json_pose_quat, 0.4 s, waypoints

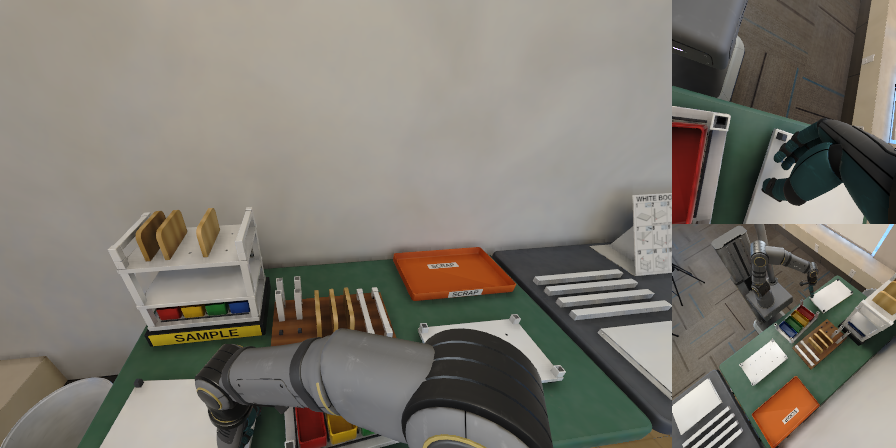R 294 274 854, 57 -21 -79, -62 52 -59, 21, tips 13 22 105, 17 56 106, 4 57 105. Base. Camera 28 148 1439, 85 -10 -52, -12 -99 0
{"arm": {"position": [0.294, 0.274, 0.854], "rotation": [0.217, -0.427, 0.845, -0.237], "gripper": 0.021, "thumb": [0.013, 0.022, 0.105], "index": [0.017, 0.056, 0.106], "middle": [0.004, 0.057, 0.105]}, "base": [0.000, 0.000, 0.000]}

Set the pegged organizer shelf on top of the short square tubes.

{"arm": {"position": [0.245, 0.380, 0.823], "rotation": [0.285, -0.538, 0.733, -0.304], "gripper": 0.022, "middle": [0.004, 0.056, 0.106]}, "base": [0.000, 0.001, 0.000]}
